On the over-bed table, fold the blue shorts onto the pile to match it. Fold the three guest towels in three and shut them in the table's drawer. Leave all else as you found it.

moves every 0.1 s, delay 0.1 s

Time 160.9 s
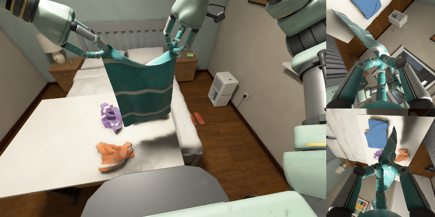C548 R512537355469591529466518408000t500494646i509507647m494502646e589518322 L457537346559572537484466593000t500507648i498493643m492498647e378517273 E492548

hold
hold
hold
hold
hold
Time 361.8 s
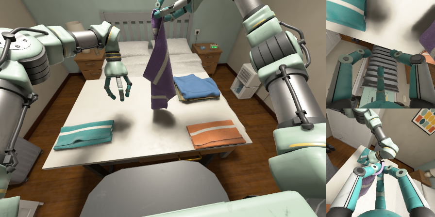C548 R499518372410540482482504598000t500493647i500508644m493503648e578533329 L455589351508590457556531577050t500533646i529483646m471484646e425526310 E492548

L494486501499490483500
L495486501498490483500
L495487501498489483500
L496487500498489483500
L497487500499489483500
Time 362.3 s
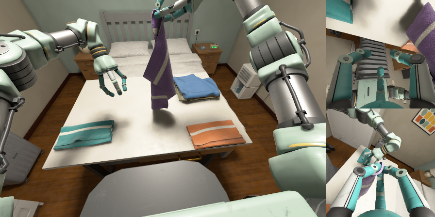C548 R499518372410540482482504598000t500493647i500508644m493503648e578533329 L454583353537583459550519584050t500533646i529483646m471484646e415530308 E492548

L498487499499490483500
L500488500499490483500
L502488501499490483500
L505488503499490483500
L508487505499490483500
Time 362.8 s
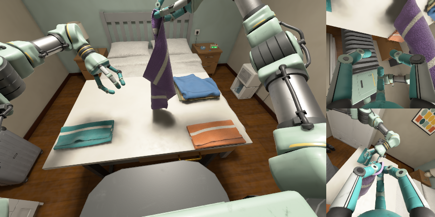C548 R499518372410540482482504598000t500493647i500508644m493503648e578533329 L454577355563569466540509591050t500533646i529483646m471484646e405535304 E492548

L512488506499490483500
L514488507499490483500
L516488507499489483500
L517488508499489482500
L519488508499489482500
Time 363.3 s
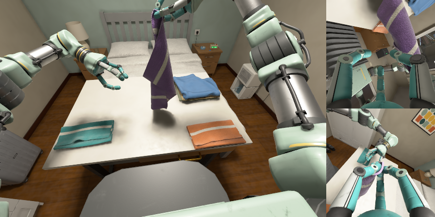C548 R499518372410540482482504598000t500493647i500508644m493503648e578533329 L459572359583550476527502596050t500533646i529483646m471484646e400543302 E492548

L520489509499490483500
L518490507499492486500
L515492505499494489500
L509495502499496493500
hold
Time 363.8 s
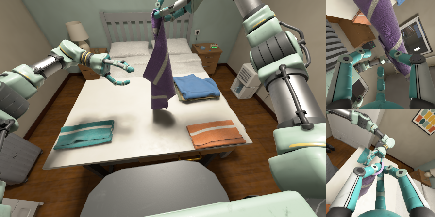C548 R499518372410540482482504598000t500493647i500508644m493503648e578533329 L467567363595529487514498599050t500533646i529483646m471484646e398551300 E492548

hold
hold
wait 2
L502498498
hold
hold
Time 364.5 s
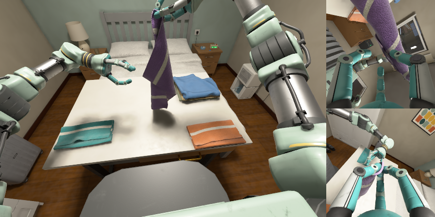C548 R499518372410540482482504598000t500493647i500508644m493503648e578533329 L468567364596526489512499599050t500533646i529483646m471484646e398552300 E492548

hold
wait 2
L502499498
L505500498t500496500i496502500m504502500
L508501497
L514502497t500496500i496502500
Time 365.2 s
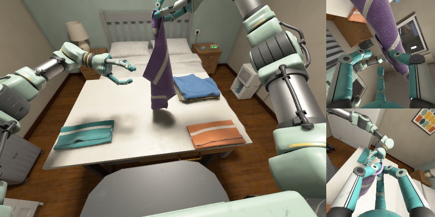C548 R499518372410540482482504598000t500493647i500508644m493503648e578533329 L469567364596526489512499599046t500531646i527484646m473484646e398552300 E492548

L518503497t500496500i496502500m504502500
L521504497t500499500i499501500m501501500
L521504497t500494498i491505497m509505497
L521504497t500498500i498501500m502501500
L520504498t500492498i489506496m510506496
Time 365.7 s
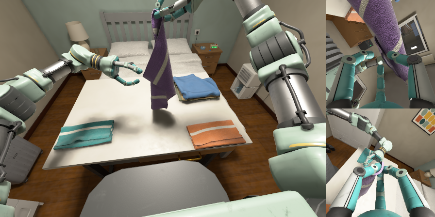C548 R499518372410540482482504598000t500493647i500508644m493503648e578533329 L477569363596526489512499599032t500525645i520488645m479488645e400554301 E492548

L517503497t500501502i502499502m498499502e510500507
L513502498t500495498i492505497m508505497
L507500498t500504501i505497502m495497502
Lt500503501
L501499498t500504502
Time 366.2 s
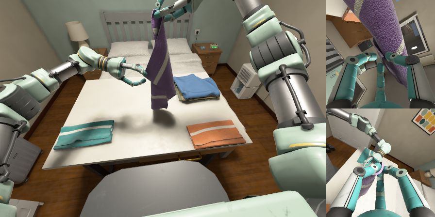C548 R499518372410540482482504598000t500493647i500508644m493503648e578533329 L483570363596526489512499599025t500522645i517490645m483490645e402554303 E492548

hold
hold
Lt500498500i500501501m500500501
Lt500495500i497502501m503502501
Lt500495500
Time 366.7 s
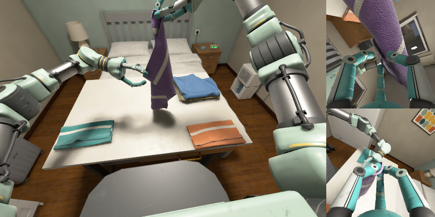C548 R499518372410540482482504598000t500493647i500508644m493503648e578532329 L483570363596526489512499599033t500524647i521488647m478487647e402554303 E492548

Lt500495500i495503500m505503500
Lt500495500i495503500m505503500
Lt500495500i495503500m505503500
Lt500495500i495503500m505503500
Lt500495500i494503500m505503500
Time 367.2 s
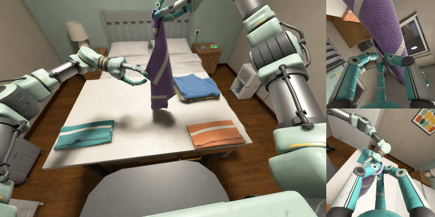C548 R499518372410540482482504598000t500493647i500508644m493503648e578532329 L483570363596526489512499599017t500516647i515492647m485491647e402555303 E492548

Lt500495500i494503500m505503500
Lt500495500i494503499m505503499
Lt500495500i494504499m506503499
Lt500494499i494504499m505503499
Lt500494499i494504499m505503499
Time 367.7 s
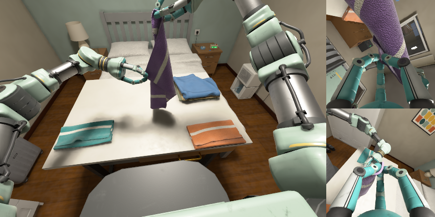C548 R499518372410540482482504598000t500493647i500508644m493503648e578532329 L483570363596526489512499599005t500510648i509495648m491494647e402555303 E492548

Lt500497499i497502498m506504499
Lm507504499
Lt500494497i494504496m505503497
Lt500483491i480512487m518511487
Lt500474483i469519475m530517474
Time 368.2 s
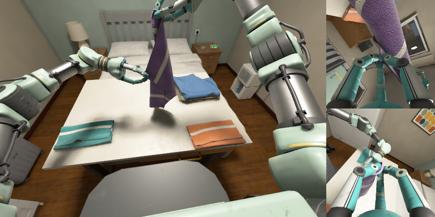C548 R499518372410540482482504598000t500493647i500508644m493503648e578532329 L483570363596526489512499599004t500510648i508495648m492495649e402554303 E492548

Lt500469478i463522466m535521466
hold
Li465521467
hold
hold
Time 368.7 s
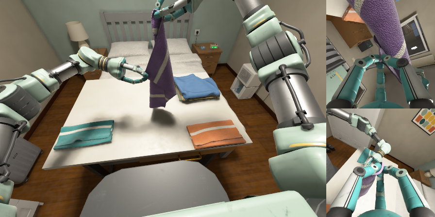C548 R499518372410540482482504598000t500493647i500508644m493503648e578532329 L483570363596526489512499599000t500508647i506495647m493495648e402555303 E492548

hold
L500499498501500500500
hold
hold
hold
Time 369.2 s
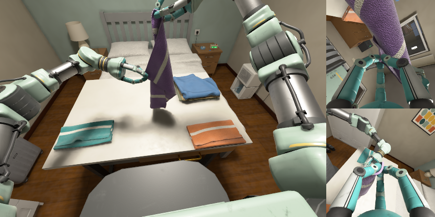C548 R499518372410540482482504598000t500493647i500508644m493503648e578532329 L483571363596526489512498599000t500508647i506495647m493495648e402555303 E492548

hold
hold
L500498498
hold
hold
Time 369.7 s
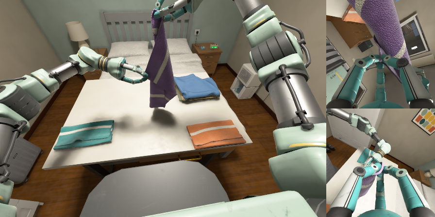C548 R499518372410540482482504598000t500493647i500508644m493503648e578532329 L483571363596526489512498599000t500508647i506495647m493495648e402555303 E492548

hold
hold
hold
L500499498
hold
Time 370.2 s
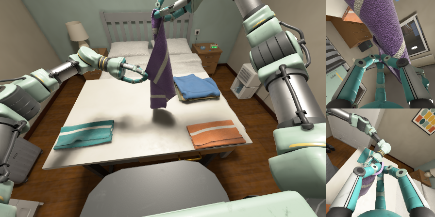C548 R499518372410540482482504598000t500493647i500508644m493503648e578532329 L483570363596526489512498599000t500508647i506495647m493495648e402555303 E492548

hold
hold
hold
hold
hold
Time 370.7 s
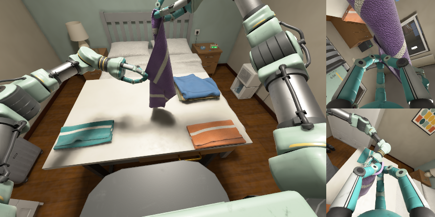C548 R499518372410540482482504598000t500493647i500508644m493503648e578532329 L483571363596526489512498599000t500508647i506495647m493495648e402555303 E492548

hold
hold
hold
hold
hold
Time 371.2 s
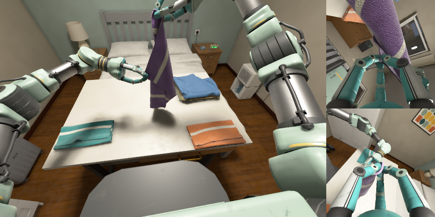C548 R499518372410540482482504598000t500493647i500508644m493503648e578532329 L483571363596526489512498599000t500508647i506495647m493495648e402555303 E492548

hold
hold
hold
hold
hold
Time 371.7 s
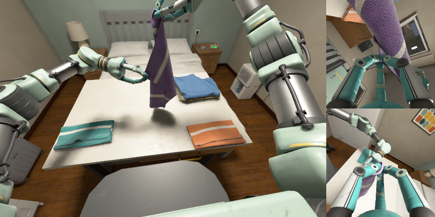C548 R499518372410540482482504598000t500493647i500508644m493503648e578532329 L483571363596526489512498599000t500508647i506495647m493495648e402555303 E492548

hold
hold
hold
hold
hold
hold
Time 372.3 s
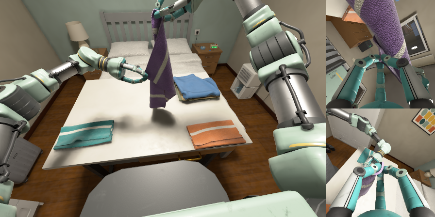C548 R499518372410540482482504598000t500493647i500508644m493503648e578532329 L483571363596526489512498599000t500508647i506495647m493495648e402555303 E492548

hold
hold
R501499498499503499500 L499498498501499501500
R501499498497506499500 L499497497501498503500
R502500499495511499500 L497495497503497505500
R503500499493515500500 L496493497503497506500
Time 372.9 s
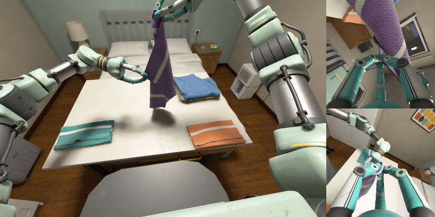C548 R499518372410541485486506599000t500493647i500508644m493503648e579533329 L482570363596528491510498599000t500508647i506495647m493495648e401554302 E492548

R504499500492517500500 L495491498504496506500
R504499500492518500500 L495491498504496506500
R503500500492518500500 L494490498504496506500
R502500500492518500500 L493490499504496507500
R502501500492518500500 L492490499504496507500
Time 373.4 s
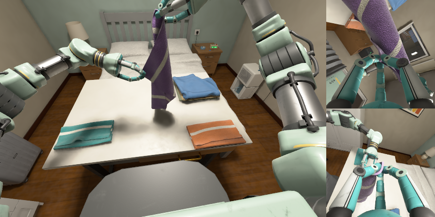C548 R500519374409541504512517598000t500493647i499508644m492503648e586538327 L480568363593537498505492600000t500508647i506495647m493495648e397549300 E492548

R503500501492518500500 L493489500504496507500
R503500501492518500500 L493489499504496507500
R503500501492519500500 L492488500504496507500
R502501501492519499500 L491488500504496507500
R502501501492518499500 L491488500504496507500
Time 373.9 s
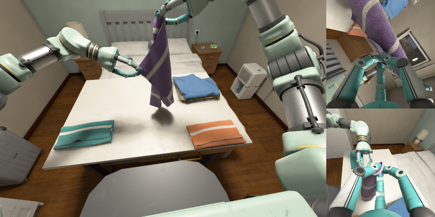C548 R502520376413543524538529588000t500493647i499508644m492503648e592540325 L476564364588547506500487599000t500508647i505495647m493495648e393542297 E492548

R502501502492518499500 L491487500505496508500
R502501502492518500500 L490486500505495509500
R502502502492518500500 L489484501506494510500
R502502503492518500500 L488483501506494510500
R502503503492518499500 L487482502506494510500
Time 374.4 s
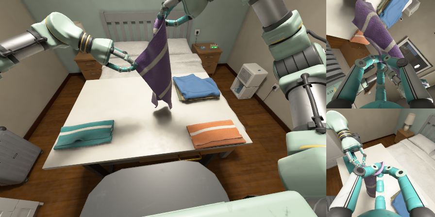C548 R503521378422547541560538570000t500493647i499508644m492502648e595537324 L472558366581557516495480598000t500508647i505495647m493496647e391534294 E492548

R502503503492519499500 L487482502505494510500
R502503503492519499500 L486481503506494510500
R501503503492519500500e490492503 L486481503506494511500i471523469
R501503503492518500500 L486480504506494511500
R501504504492518499500 L486480504505494510500
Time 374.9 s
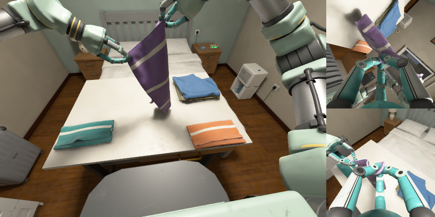C548 R504523380436554555577545545000t500493647i498508643m492502648e594533324 L465551368569566528490470595000t500508647i500493645m492496648e390524290 E492548

R502504504492518499500 L487480505505494510500
R502504504492518499500 L487481505506494510500
R501503504492518500500 L488482505506494511500
R501503505492518499500 L489483505506494511500
R500503505492519499500 L490483506506494511500
